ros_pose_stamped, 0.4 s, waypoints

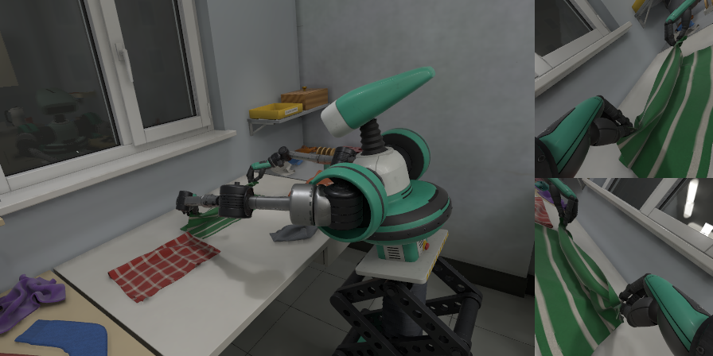R 791 -246 855, 34 25 -91, 72 56 42, 0, tips 14 51 120, 24 58 126, 4 51 124, -13 49 121, -28 51 109. L 793 129 854, 32 -26 -91, -68 60 -42, 0, tips 15 -48 124, 24 -54 127, 2 -46 125, -13 -47 122, -28 -49 110. Base. Camera -257 883 1442, 60 -72 -35, -78 -61 -9
right_pose: {position: {x: 0.7907, y: -0.2461, z: 0.8551}, orientation: {x: 0.430, y: 0.877, z: 0.192, w: 0.098}}
right_gripper: {position: 0.0000}
right_thumb: {thumb_x: 0.0142, thumb_y: 0.0512, thumb_z: 0.1200}
right_index: {index_x: 0.0236, index_y: 0.0578, index_z: 0.1261}
right_middle: {middle_x: 0.0039, middle_y: 0.0509, middle_z: 0.1238}
right_ring: {ring_x: -0.0129, ring_y: 0.0490, ring_z: 0.1214}
right_little: {little_x: -0.0278, little_y: 0.0509, little_z: 0.1094}
left_pose: {position: {x: 0.7926, y: 0.1286, z: 0.8538}, orientation: {x: -0.404, y: 0.889, z: -0.190, w: 0.096}}
left_gripper: {position: 0.0000}
left_thumb: {thumb_x: 0.0152, thumb_y: -0.0476, thumb_z: 0.1241}
left_index: {index_x: 0.0240, index_y: -0.0535, index_z: 0.1267}
left_middle: {middle_x: 0.0024, middle_y: -0.0464, middle_z: 0.1253}
left_ring: {ring_x: -0.0130, ring_y: -0.0471, ring_z: 0.1216}
left_little: {little_x: -0.0279, little_y: -0.0493, little_z: 0.1096}
base: {forward: 0.0000, left: 0.0000, turn_left: 0.000}

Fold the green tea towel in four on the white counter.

right_pose: {position: {x: 0.7626, y: -0.2427, z: 0.8251}, orientation: {x: 0.372, y: 0.917, z: 0.135, w: 0.055}}
right_thumb: {thumb_x: 0.0186, thumb_y: 0.0671, thumb_z: 0.1116}
right_index: {index_x: 0.0202, index_y: 0.0401, index_z: 0.1189}
right_middle: {middle_x: 0.0045, middle_y: 0.0462, middle_z: 0.1215}
right_ring: {ring_x: -0.0129, ring_y: 0.0499, ring_z: 0.1214}
right_little: {little_x: -0.0277, little_y: 0.0518, little_z: 0.1094}
left_pose: {position: {x: 0.7645, y: 0.1320, z: 0.8238}, orientation: {x: -0.351, y: 0.925, z: -0.132, w: 0.057}}
left_thumb: {thumb_x: 0.0191, thumb_y: -0.0758, thumb_z: 0.1098}
left_index: {index_x: 0.0187, index_y: -0.0324, index_z: 0.1173}
left_middle: {middle_x: 0.0046, middle_y: -0.0388, middle_z: 0.1212}
left_ring: {ring_x: -0.0130, ring_y: -0.0474, ring_z: 0.1216}
base: {forward: 0.0001, left: -0.0001, turn_left: 0.000}
